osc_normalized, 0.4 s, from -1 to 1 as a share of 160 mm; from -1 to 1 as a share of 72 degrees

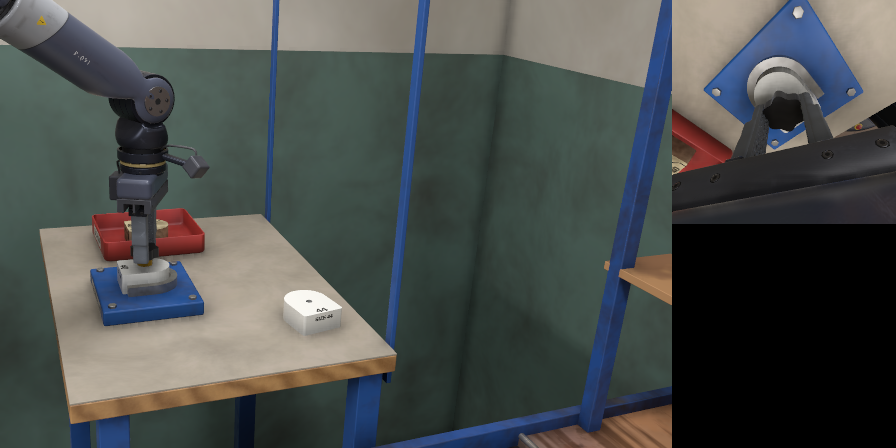R 466 100 878, 0 -1 -100, -55 -83 1, 35. Camera 106 -911 1296, 53 78 -33, 84 -55 7

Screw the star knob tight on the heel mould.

[0.000, 0.002, -0.002, 0.003, -0.005, -0.589, 1.00]
